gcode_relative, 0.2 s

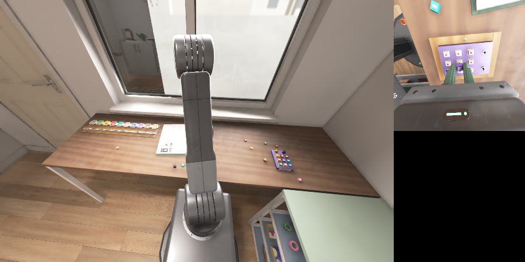R 384 9 56, 0 0 -100, 100 0 0, 17. Base. Camera -87 8 739, 71 7 -70, 10 -100 0

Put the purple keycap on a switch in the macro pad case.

G91 G1 X-0.7 Y0.1 Z-1.9 A0.2 B0.3 C-0.2 S0.0
